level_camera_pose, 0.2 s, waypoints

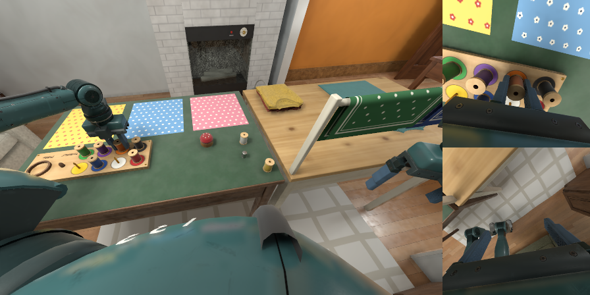R 403 325 165, 0 100 0, 97 0 -26, 110. L -368 428 393, 0 100 -1, 98 0 17, 28. Base. Head 15 48. Camera 1242, 0 74 67, 100 0 0
R601581291500600500597500474110 L408607348500600499598500517028 B500500500 E500500

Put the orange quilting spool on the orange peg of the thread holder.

L408607348500600500599500517050
